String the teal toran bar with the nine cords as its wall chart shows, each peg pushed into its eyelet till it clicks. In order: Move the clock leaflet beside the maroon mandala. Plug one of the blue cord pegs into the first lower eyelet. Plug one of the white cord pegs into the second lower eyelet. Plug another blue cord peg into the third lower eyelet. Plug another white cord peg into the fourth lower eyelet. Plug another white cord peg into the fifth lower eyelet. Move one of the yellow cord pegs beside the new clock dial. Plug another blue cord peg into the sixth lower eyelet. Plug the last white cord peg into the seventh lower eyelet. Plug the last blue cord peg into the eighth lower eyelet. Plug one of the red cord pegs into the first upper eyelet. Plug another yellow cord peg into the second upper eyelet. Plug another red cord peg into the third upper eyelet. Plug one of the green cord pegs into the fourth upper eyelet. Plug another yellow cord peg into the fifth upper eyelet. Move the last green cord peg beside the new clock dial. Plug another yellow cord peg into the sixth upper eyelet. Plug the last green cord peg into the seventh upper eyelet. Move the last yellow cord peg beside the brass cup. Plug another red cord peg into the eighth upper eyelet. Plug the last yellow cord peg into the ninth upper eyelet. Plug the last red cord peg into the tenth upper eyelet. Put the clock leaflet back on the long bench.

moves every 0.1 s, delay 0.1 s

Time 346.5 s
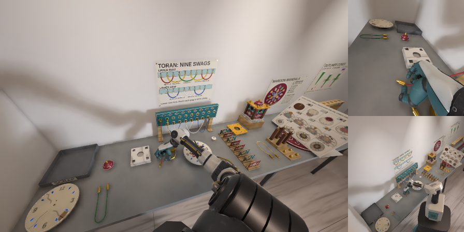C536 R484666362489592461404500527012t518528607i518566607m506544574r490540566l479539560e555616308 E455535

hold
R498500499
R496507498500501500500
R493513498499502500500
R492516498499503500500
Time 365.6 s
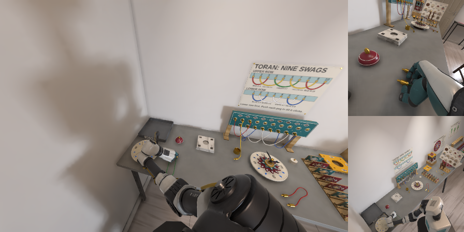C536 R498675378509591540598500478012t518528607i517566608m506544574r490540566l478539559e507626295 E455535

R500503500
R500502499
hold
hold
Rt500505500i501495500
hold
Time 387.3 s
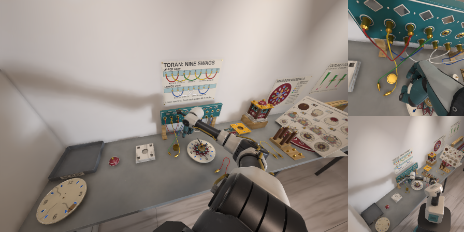C536 R518645392467588465510540591011t517528607i517566608m506543574r490540566l478539559e575593317 E455535

R490526479513463507500
R490526478515462507500
R490526476516464508500
R491526476517466508500
R493522478516472507500
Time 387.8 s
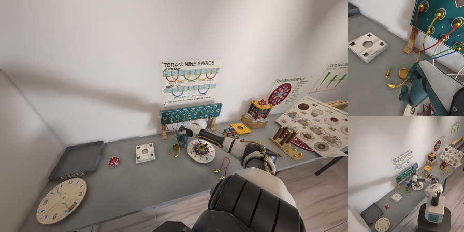C536 R513658383479592468451519585011t517528607i517566608m506543574r490540566l478539559e580593312 E455535

R494516482514479505500
R496509488509487503500
hold
hold
hold
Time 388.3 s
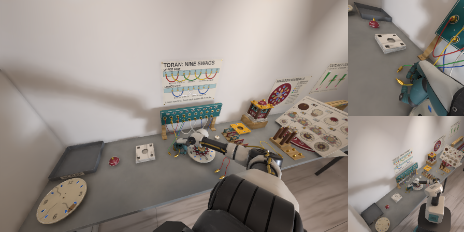C536 R511665376481596480426499567011t517528607i517566608m506543574r490540566l478539559e583594308 E455535

hold
R499500499
R496506500
R493513501500501500500
R491516502
R493515501500502499500
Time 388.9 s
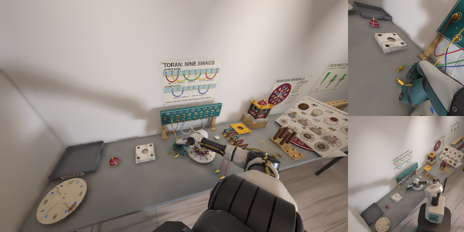C536 R510668377481596480427500568011t517528607i517566608m506543574r490540566l478539559e580599307 E455535

R495513500
R496512499
R497509499
R498509499
R498506499
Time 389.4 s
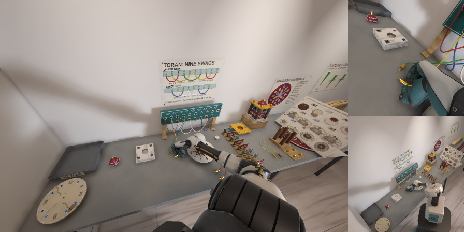C536 R508675377481596480428500569011t517528607i517566608m506543574r490540566l478539559e575607304 E455535

R499504499
R499501499
hold
hold
Rt500504500i500495500
hold
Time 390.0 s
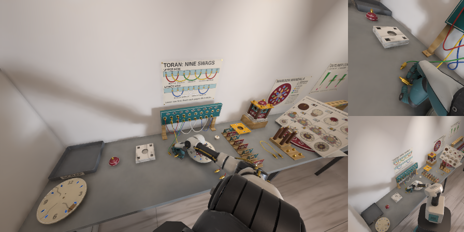C536 R508677377481596480428500569011t517528606i517566608m506543574r490540566l478539559e573609304 E455535

Ri501495500
Rt500502500i501495500
Rt500502500i501495500
Rt500498500i500495500
Rt500499500i500499500
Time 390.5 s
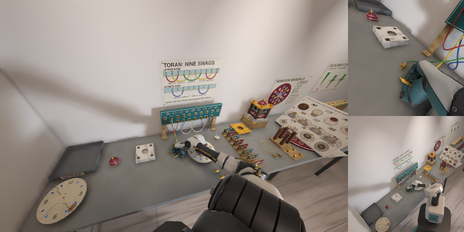C536 R508677377481596480428500569004t518532606i519559608m506543574r490540566l478539559e573609304 E455535

Rt500503498i500496498m500500499r500500499
Rt501508497i502493496m500500497r500500497l501500497
Rt501510496i502491495
R500494500t501509496i502491495m500500497r500500497
R501485501t500506498i500494497m500500497r500500497l501501498
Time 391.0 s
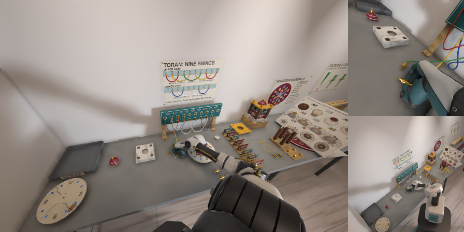C536 R508677377481596480428500569001t518533606i519557607m506543572r490540563l479539557e573609303 E455535

R502477502t501504499i500496498m500500497l501501498
R504472503499502499500m500500497r500500497l500500498
R510472506496506498500m500500497r500501497l500500498
R517474510492511497500m500500497l500500498
R523477515488518495500m500500497r500501498l500501498
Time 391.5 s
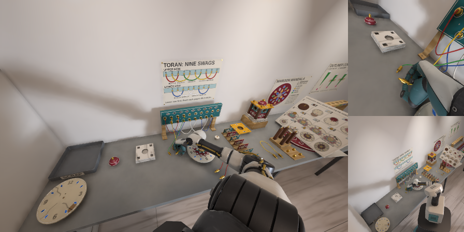C536 R510668379481596479430502571001t518534606i519557608m506543567r490540559l479540554e579601307 E455535

R526476521486525493500t500504498m500501498r500501498
R526472525485531492500l500501499
R523469527486535492500m500501499r500501499
R518469525487536493500i501495498r499501499
R514471520489536494500
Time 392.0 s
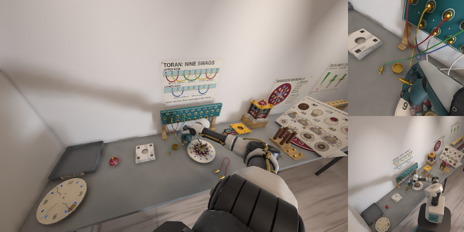C536 R522656388479592466465525590002t517534606i519557608m506544564r490542557l478541552e581589313 E455535

R511474516490534496500t501505498i501494497
R510477513491532497500t501504498i501495497
R509479511492531498500t501505498i501494497
R508481509494530498500t501504498
R508481509495529498500i500495497r500501500
